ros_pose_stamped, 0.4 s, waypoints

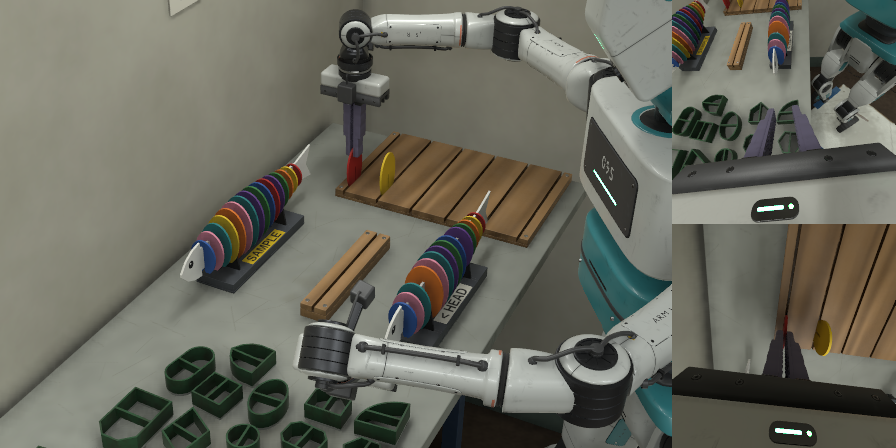R 436 -597 941, 0 0 -100, -82 57 0, 5. L 522 171 1013, -29 -64 -71, -91 42 0, 30. Base. Camera 707 1312 2007, -10 -83 -54, -99 12 0
right_pose: {position: {x: 0.4356, y: -0.5966, z: 0.9412}, orientation: {x: 0.466, y: -0.885, z: 0.000, w: 0.002}}
right_gripper: {position: 0.0048}
left_pose: {position: {x: 0.5218, y: 0.1706, z: 1.0129}, orientation: {x: 0.500, y: -0.777, z: 0.207, w: 0.321}}
left_gripper: {position: 0.0299}
base: {forward: 0.0000, left: 0.0000, turn_left: 0.000}

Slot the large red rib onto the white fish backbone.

right_pose: {position: {x: 0.4356, y: -0.5966, z: 0.9472}, orientation: {x: 0.466, y: -0.885, z: 0.000, w: 0.001}}
right_gripper: {position: 0.0003}
